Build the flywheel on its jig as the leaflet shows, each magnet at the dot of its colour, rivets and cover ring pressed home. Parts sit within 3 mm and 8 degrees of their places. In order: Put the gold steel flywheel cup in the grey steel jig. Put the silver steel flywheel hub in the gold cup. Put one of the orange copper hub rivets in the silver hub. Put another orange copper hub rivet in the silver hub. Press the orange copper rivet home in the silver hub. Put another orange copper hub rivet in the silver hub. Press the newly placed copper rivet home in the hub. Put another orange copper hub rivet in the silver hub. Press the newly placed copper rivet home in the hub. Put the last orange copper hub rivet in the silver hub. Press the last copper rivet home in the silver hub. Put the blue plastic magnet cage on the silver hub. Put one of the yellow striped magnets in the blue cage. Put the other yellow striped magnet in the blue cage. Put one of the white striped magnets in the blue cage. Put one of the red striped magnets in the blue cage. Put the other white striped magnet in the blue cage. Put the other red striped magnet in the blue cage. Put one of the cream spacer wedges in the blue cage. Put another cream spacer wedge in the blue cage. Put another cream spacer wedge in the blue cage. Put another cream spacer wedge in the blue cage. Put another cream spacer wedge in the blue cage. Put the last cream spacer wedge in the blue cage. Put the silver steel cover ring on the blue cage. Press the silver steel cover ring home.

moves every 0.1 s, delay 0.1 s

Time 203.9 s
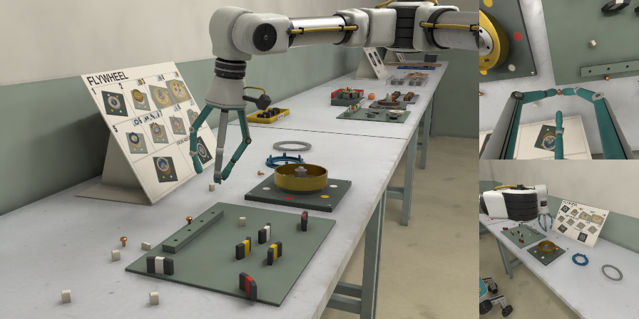C515 R490569495488599508411493455034t500489700i511507700m460523700e588495513

R530483508499520500500
R531484509499519500500
R533489509499519500500
R536494511499520500500
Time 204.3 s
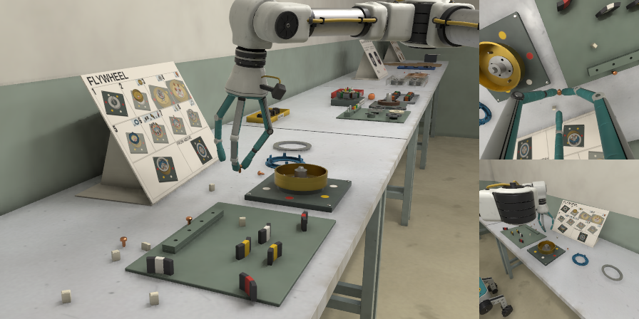C515 R500564498489599509403492476034t500489700i511507700m460523700e597494516

R537498512499520500500
R538499512500520500500
R538499512500520500500
R537498512500520500500e536502501
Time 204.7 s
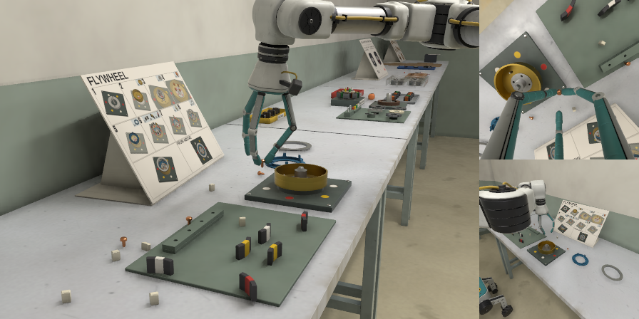C515 R513563503491599510400491499034t500489700i511507700m460523700e608495517

R537498512499520500500
R538498511499520500500
R539499511499520500500
R536500511499519500500
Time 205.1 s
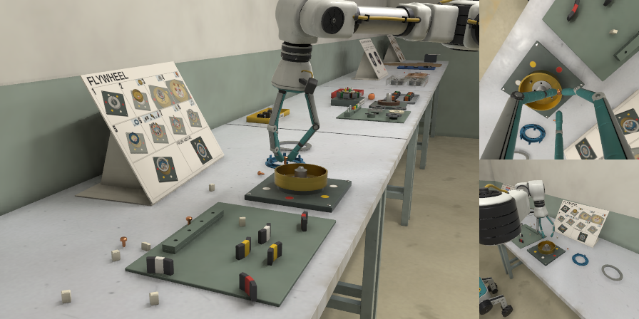C515 R525563507493599512403491523034t500489700i511507700m460523700e620495517

R526506510499514500500
R515513507
R505516503
R501514501
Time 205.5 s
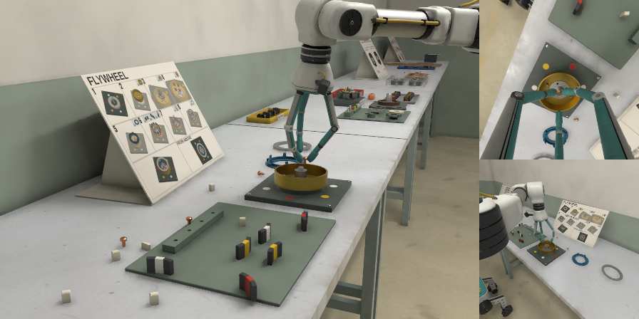C515 R535565511495599511409491540034t500489700i511507700m460523700e629497517

R500512499
R501510499
R500507499
hold
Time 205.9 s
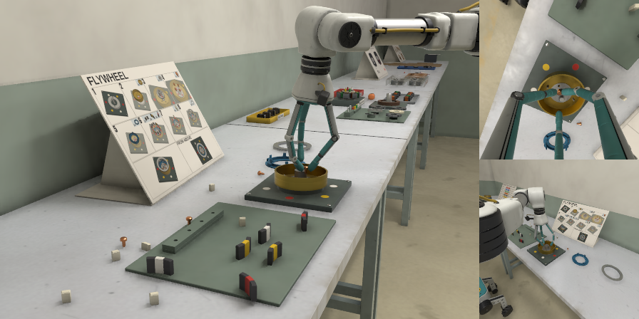C515 R536570512496599511409491540034t500489700i511507700m460523700e630499517

hold
hold
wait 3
R501501498
R501504498
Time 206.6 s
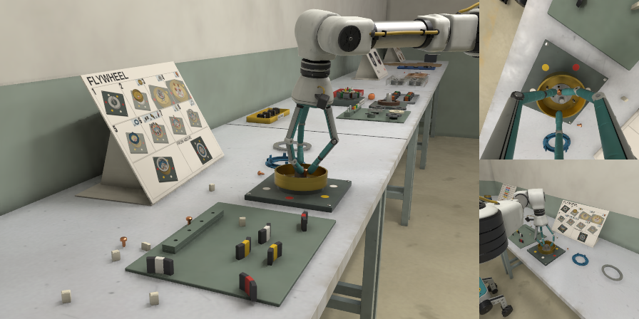C515 R535571512495599511409491540034t500489700i511507700m460523700e630499517

R501506498
R501505498
R501503498
hold
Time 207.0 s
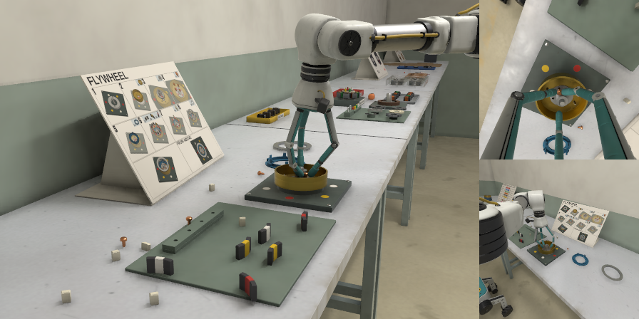C515 R536573512496599511409491540034t500489700i511507700m460523700e630499517

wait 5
R500499499
hold
R500500499
R500501499
hold
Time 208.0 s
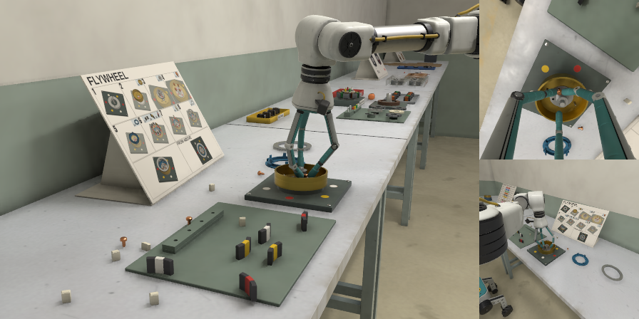C515 R536574512495599511409491540034t500489700i511507700m460523700e630500516

R501501499
hold
hold
hold
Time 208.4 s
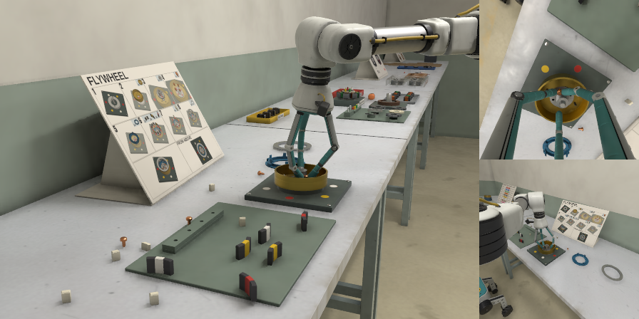C515 R536574512495599511409491540034t500489700i511507700m460523700e630500516

R500499498
hold
hold
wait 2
R500499499
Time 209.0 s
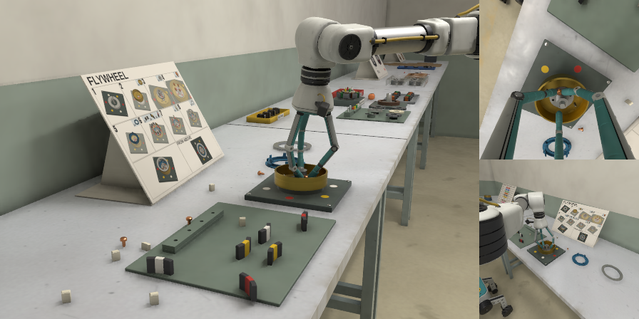C515 R536575511495599511409491540034t500489700i511507700m460523700e630500517

R500500499
hold
R500500499
R500500499
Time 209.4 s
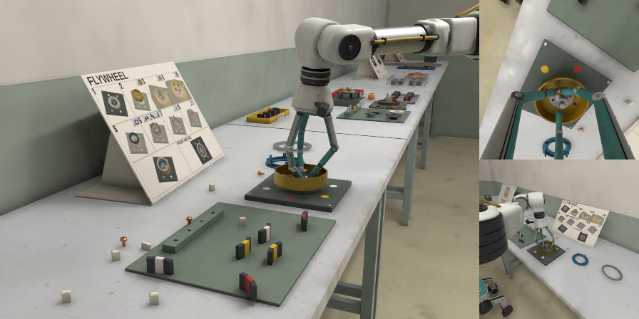C515 R535575512495599511409491540034t500489700i511507700m460523700e630500517

hold
hold
hold
hold
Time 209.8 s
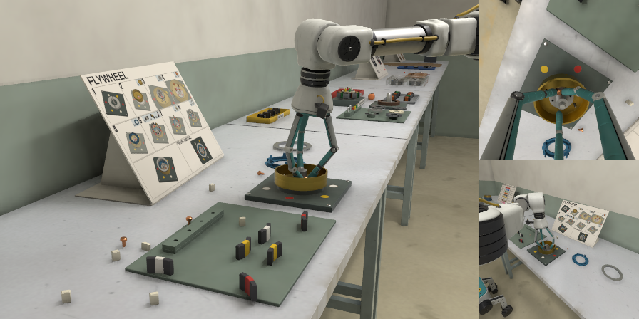C515 R535575512495599511409491540034t500489700i511507700m460523700e630500517

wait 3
Rt500499500i502500500
hold
hold
Rt500499500i502500500
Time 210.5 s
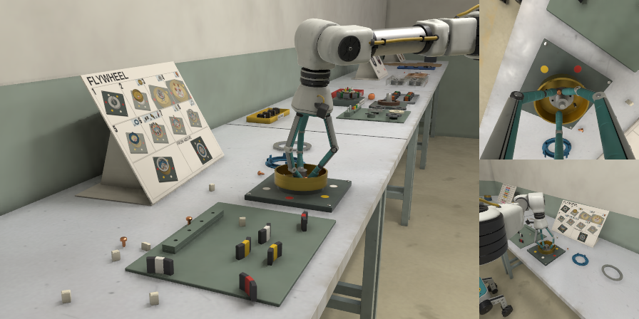C515 R535575512495599511409491540036t500488700i512507700m460523700e630500517

Ri501501500
Rt500498500
hold
Rt500498500
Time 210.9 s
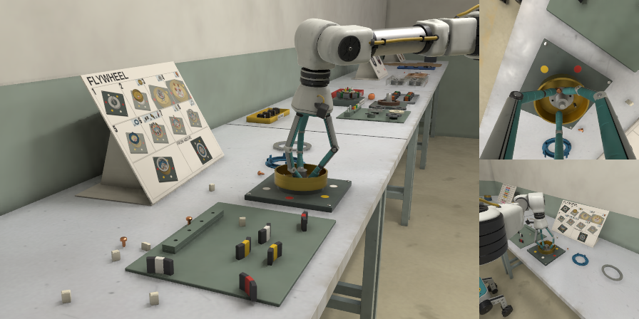C515 R535575512495599511409491540038t500486700i514508700m460523700e630500517

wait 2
R501496496
R501494495
R501494495
hold
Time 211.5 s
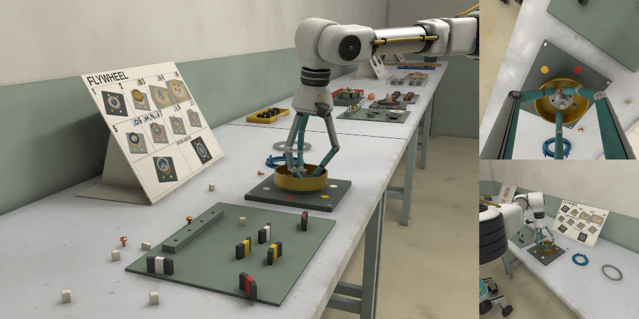C515 R536575511495599511409491540039t500484700i514508700m460523700e630500517

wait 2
Rt500501501i498499501
hold
Rt500502500i498499500
Rt500503499i497498499
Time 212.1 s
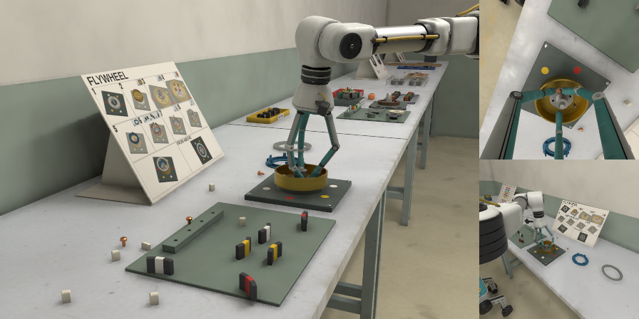C515 R536574511495599511409491540037t500486701i512507701m460523700e630500517

Rt500503499i497498499
hold
Rt500502500i497499500
Rt500502500i497499500
Rt500502500i497499500
Rt500502500i498499499
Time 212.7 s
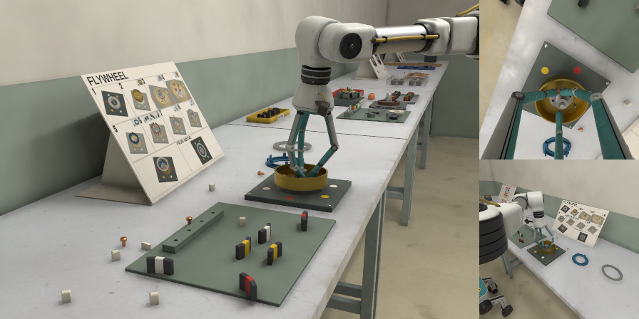C515 R536574511495599511409491540031t500489700i508505700m460523700e630500517

Rt500503500
hold
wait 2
R501500499
R501501498
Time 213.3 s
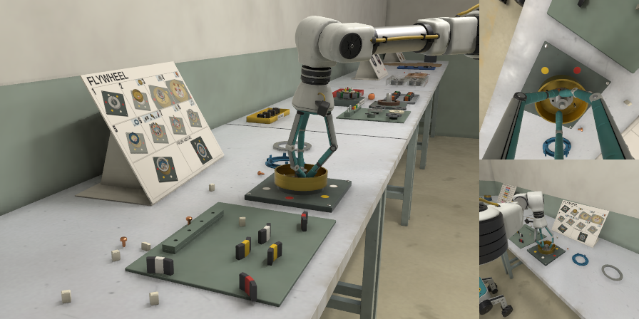C515 R536574511495599511409491540028t500493700i506504699m460523700e630500517

R501502498
R500502498
R500501499
hold
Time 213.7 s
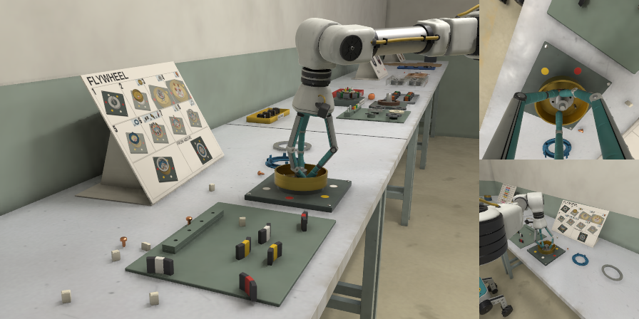C515 R536575510495599511409491540028t500493700i506504699m460523700e630500517

Rt500501500i500499501
Rt500502499i499498501
Ri500498501
Ri500498500
Rt500501500i500499500
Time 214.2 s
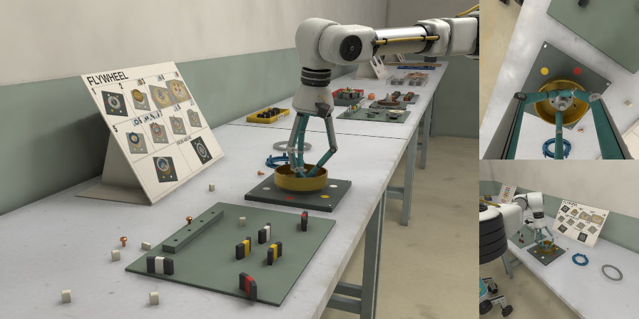C515 R535575510495599511409491540027t500494700i506503700m460523700e630500517

R501500499t500500501
Rt500500501
Rt500500499
Rt500499500
R501501499t500499500
R501502499
R501503499t500501499
R501503499t500502499
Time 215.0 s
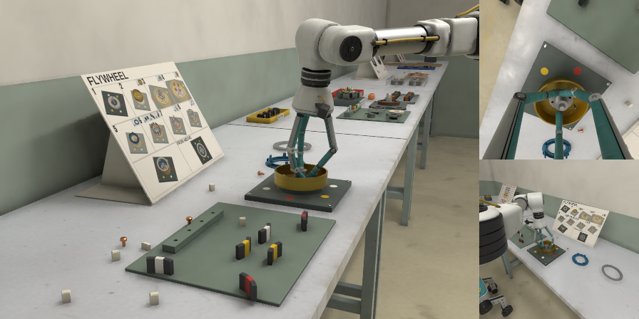C515 R535575510495599511409491540028t500493700i506503700m460523700e630500517

hold
Rt500502500
Ri500499500
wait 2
R501503499
R501504499
R501505499
R501506500
hold
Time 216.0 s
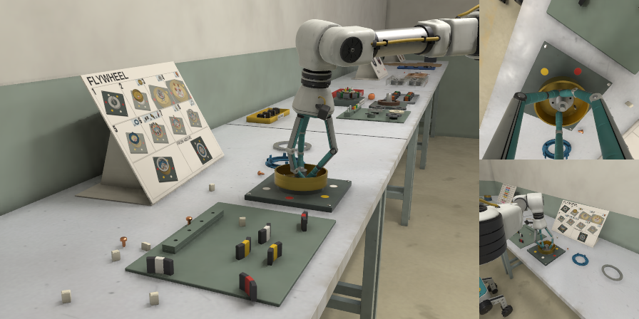C515 R536576510495599511409491540027t500494699i506504699m460523700e630500517

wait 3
Ri500499500
hold
hold
R500506500
R500507500
R500508500
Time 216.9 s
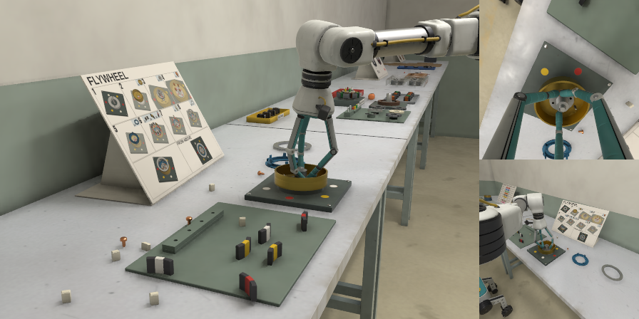C515 R536576510495599511409491540027t500494699i506505699m460523700e630500517

hold
R500508500
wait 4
R500505500
R500502500
R500498501
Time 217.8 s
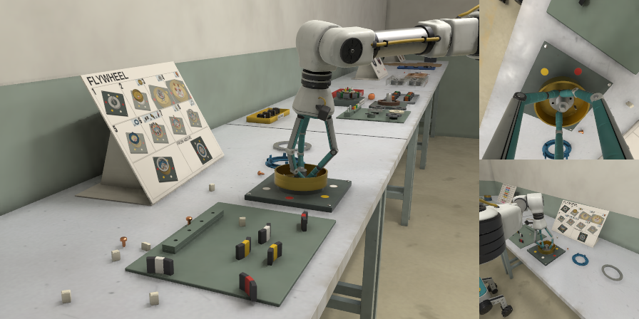C515 R536576510495599512409491540027t500494699i506505699m460523700e630500517

R500495501
R500492501t500501500
R501491500i499499500
R501492499
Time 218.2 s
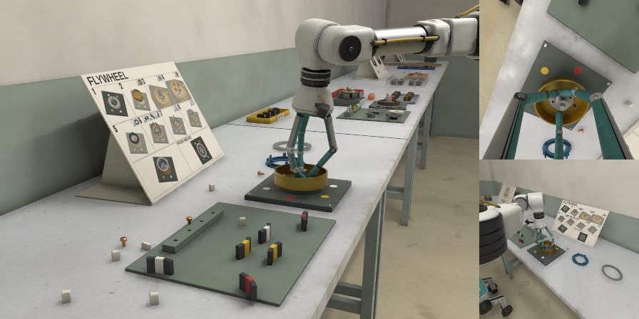C515 R536575511495599511409491540028t500494699i507504699m460523700e630500517

hold
hold
R500498499
hold
hold
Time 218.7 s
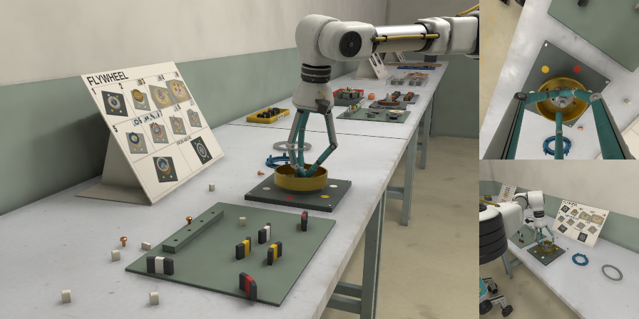C515 R536573511495599511409491540027t500494699i506504699m460523700e630500517

Rt500499500i502501500
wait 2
Rt500499500i502501500
hold
Rt500499500
Rt500499500i502501500
hold
Rt500499500
Rt500499500i502501500
hold
Rt500499500
Ri502501500
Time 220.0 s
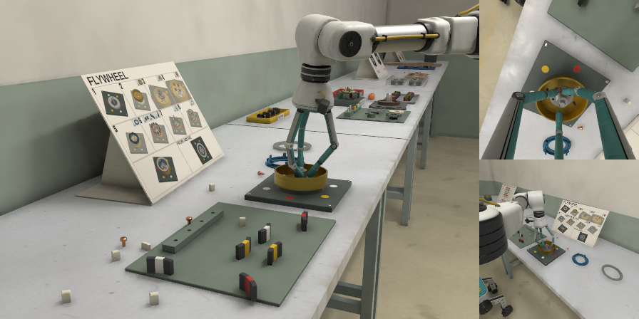C515 R536573511495599511409491540034t500491699i512507700m460523700e630500516

Rt500499500
R500495498t500497499i504502500
R500488499i504502500
R500481499t500496500
R500477499t500494501
R497478496501502500500t500494501
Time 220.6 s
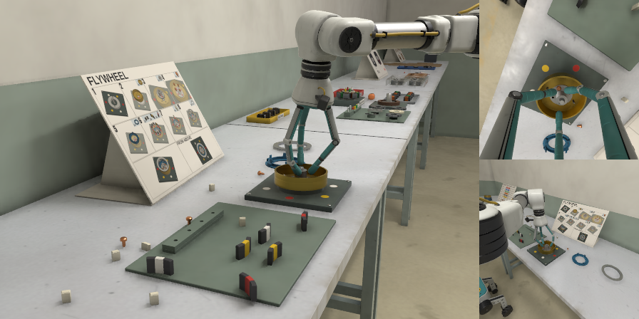C515 R535570511495599511409491540040t500487699i517510700m460523700e630499517

R492481492501506499500t500495500e487491502
R487483488500509499500
R485485486500511498500t500499500
R483488484500514499500
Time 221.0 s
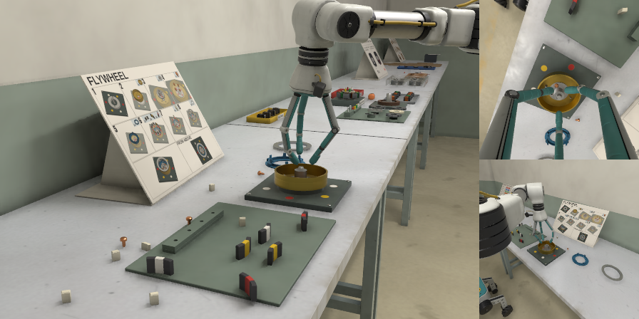C515 R533564510496599512411491545045t500480699i517510700m460523700e626497517

R481493482500518499500
R478497481500521500500
R476500480500522500500
R476501479500523500500
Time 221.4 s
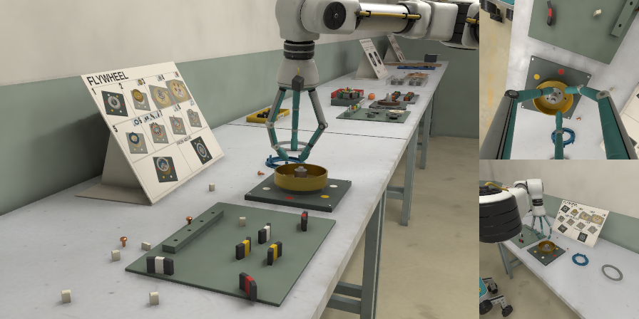C515 R528561505500599512419492558045t500480699i517510700m460523700e616494517

R476502479500523500500
R476502480500523500500
R476503480500523500500
R476502480500523500500
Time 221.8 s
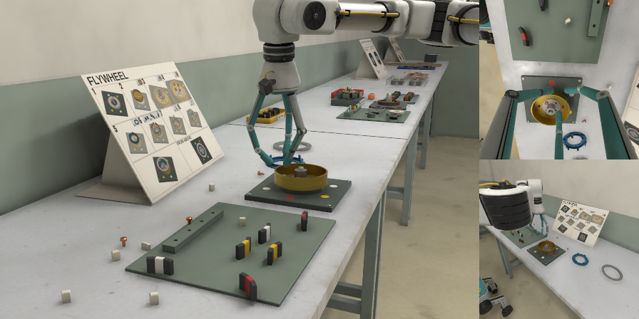C515 R519562498504599512440493580045t500480699i517510700m460523700e604493517

R476502480500523500500e467496493
R476502481500523500500
R476502481500523500500
R476502481500523500500
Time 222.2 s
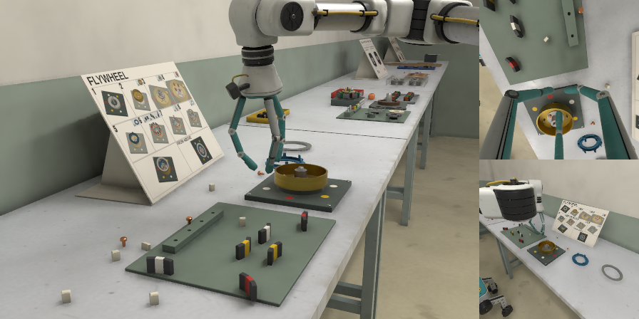C515 R511564491507599510464493593045t500480699i517510700m460523700e592492514

R476501480500523500500
R476501481500523500500
R477501480500523500500
R477502481500523500500
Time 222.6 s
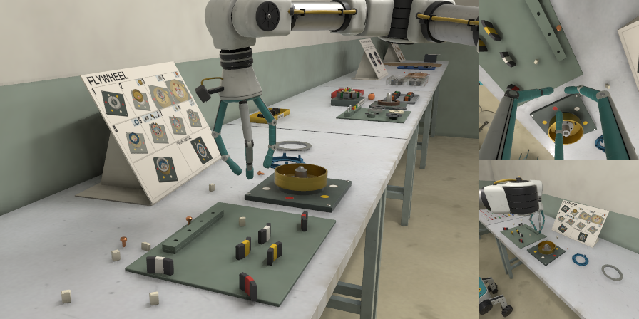C515 R504564486510599508487493599045t500480699i517510700m460523700e582491511

R476501480500523500500e473498487
R475501481500523500500
R475501480500523500500
R475502481501523500500
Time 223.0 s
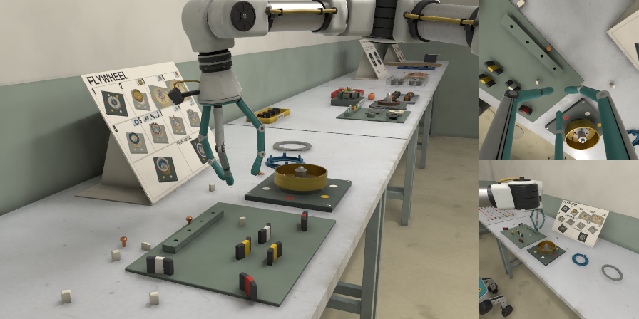C515 R495565479512599505517493598045t500480699i517510700m460523700e572491506

R476502481501523500500
R476501481500523500500
R477501480500523501500
R479506482500521501500
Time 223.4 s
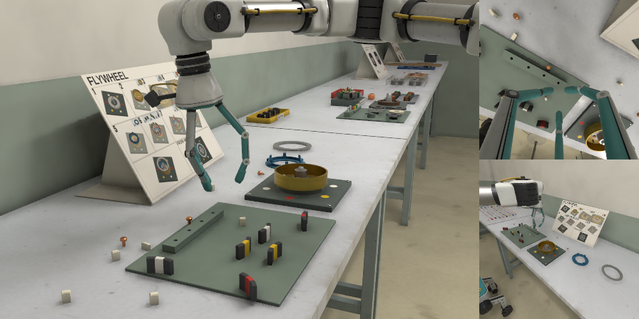C515 R487566472514599502543492590045t500480699i517510700m460523700e563491501

R482513484500518501500
R486521487500515500500e486509491
R488525488500513500500
R490522491500510500500
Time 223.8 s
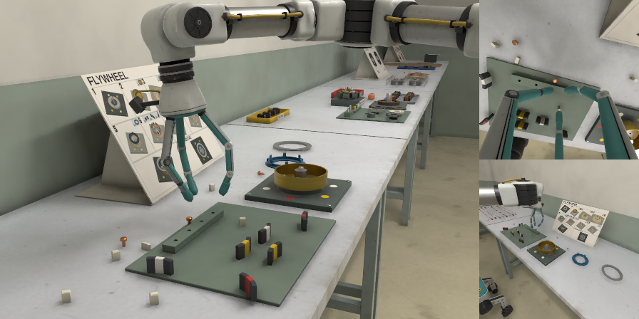C515 R480569467514599498561493579045t500480699i517510700m460523700e557493497

R494513494
R498504497
hold
hold
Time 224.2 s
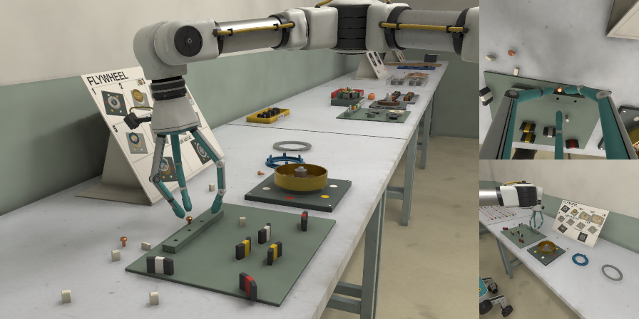C515 R477576465514599497569493572045t500480699i517510700m460523700e555495495

Rt500502500i498499500
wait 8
R502502499
R503506500
R503508500
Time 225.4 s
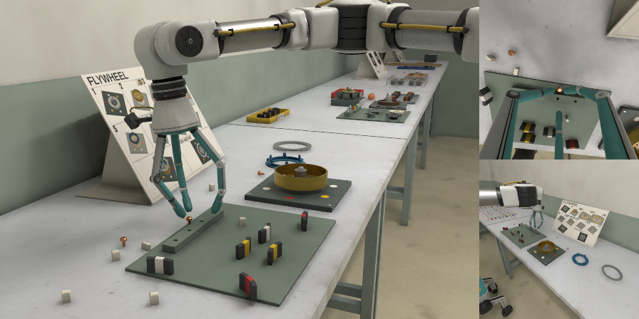C515 R477576465513599497569493572042t500482699i515509700m460523700e555495495

R502506499
R501504498
R501503498
hold
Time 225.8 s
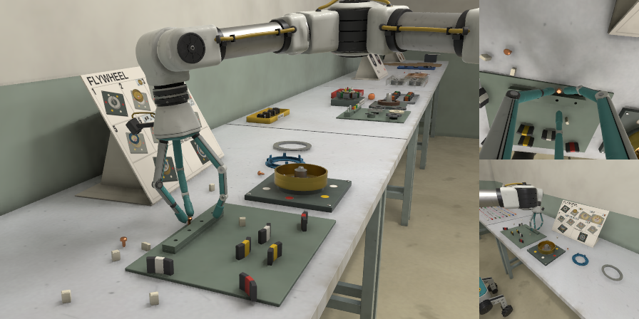C515 R478579465513599497569493572042t500482699i515509700m460523700e555497496

hold
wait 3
R500499500
hold
hold
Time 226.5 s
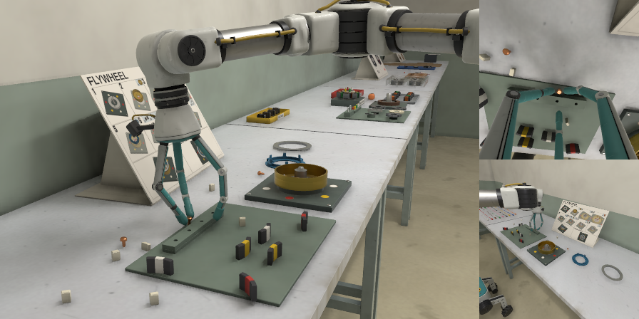C515 R478580465513599497569493572042t500482699i515509700m460523700e555497496

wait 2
Rt500501501i498499501
hold
Rt500502500i498499500
Rt500503500i497498500
hold
Rt500503500i497498500
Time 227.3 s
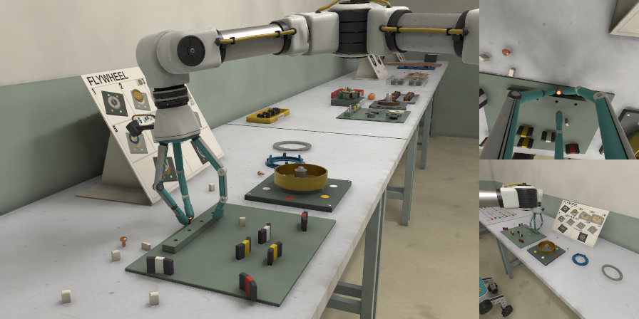C515 R478580465513599497569493572039t500484700i513507700m460523700e555497496

Rt500503499i498499499
Rt500503499i498499499
Rt500504499i498499499
Ri497498499
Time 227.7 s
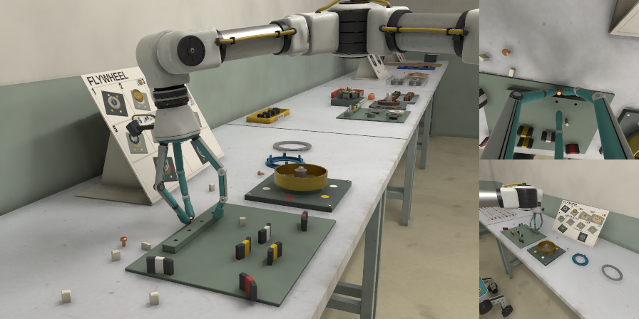C515 R478580465513599497569493572035t500487700i511507700m460523700e555497496

Ri497497499
Ri498496499
hold
hold
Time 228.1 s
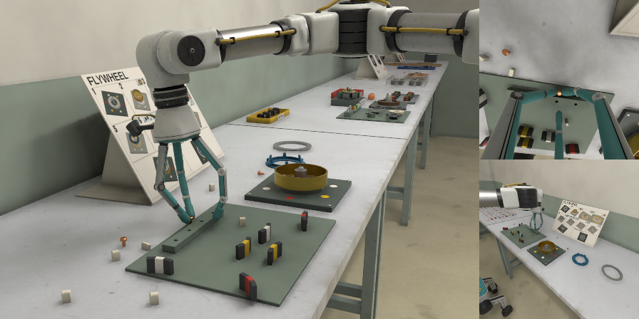C515 R478580465513599497569493572034t500489700i510507700m460523700e555497496

R500497499
R500495499
R500494499
R500493499
